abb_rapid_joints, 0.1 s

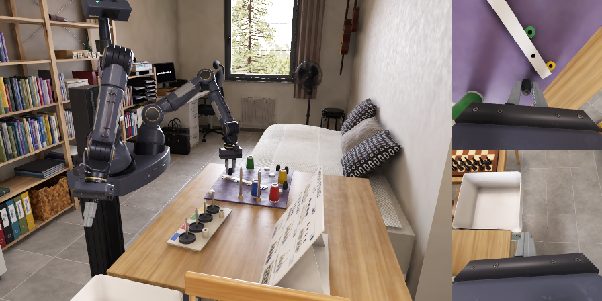R joints -11 27 -76 131 5 -5 26, 227 -542 955, 6 -53 -85, -99 -10 0, 0. L joints 25 49 23 103 -58 44 -23, 462 244 851, 0 0 -100, -87 -50 1, 20. Torso joints 575. Base. Camera 865 -1249 1465, -26 91 -31, 96 28 0
T_ROB_R: MoveAbsJ [-11.0,26.6,-75.9,131.1,5.2,-5.0,26.0], vmax, fine, tool0;
T_ROB_R: g_MoveTo 0.0;
T_ROB_L: MoveAbsJ [25.3,48.8,22.8,102.6,-58.4,44.2,-22.5], vmax, fine, tool0;
T_ROB_L: g_MoveTo 20.3;
Set_torso [575.4];
Set_base [0.0,0.0,0.0];

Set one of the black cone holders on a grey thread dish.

T_ROB_R: MoveAbsJ [-10.9,26.6,-75.8,131.1,5.2,-5.0,26.0], vmax, fine, tool0;
T_ROB_R: g_MoveTo 0.3;
T_ROB_L: MoveAbsJ [25.2,47.6,23.5,102.8,-57.3,45.2,-23.0], vmax, fine, tool0;
T_ROB_L: g_MoveTo 9.5;
Set_base [0.0,0.1,0.0];
